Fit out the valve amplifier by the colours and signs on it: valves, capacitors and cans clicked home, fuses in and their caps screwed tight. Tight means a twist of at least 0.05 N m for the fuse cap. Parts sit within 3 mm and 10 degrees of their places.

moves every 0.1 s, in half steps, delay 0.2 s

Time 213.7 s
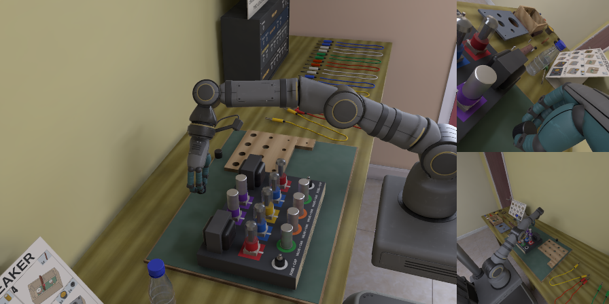C534 R477662460499600500469500405015t513524604i518551605m503553606e560624480

R589454405500448500500
R590464403501448498500
R590472401501448498500
R591484399500448497500
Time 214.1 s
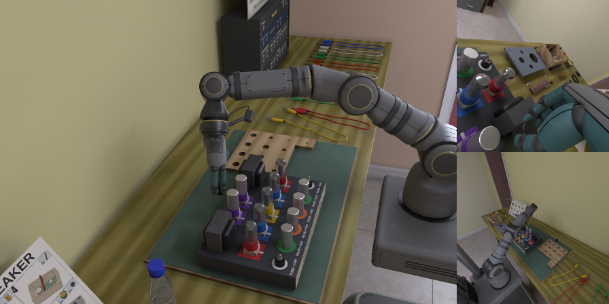C534 R490653445500600500496500400015t513524604i518551605m503553606e566614476

R590496401498448499500
R589518405498448499500
R583542413500448500500
R573570425500448500500
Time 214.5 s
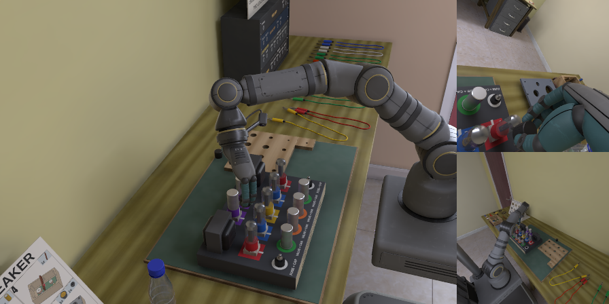C534 R506650427500600500528500404015t513524604i518551605m503553606e572606470

R557590441500450500500
R538592461498456499500
R524580478498464499500
R510554490
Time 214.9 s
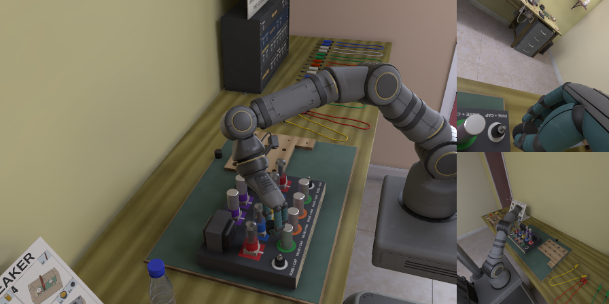C534 R516658417500600501550501414015t513524604i518551605m503553606e572606468

R504528498500488500500
hold
hold
hold
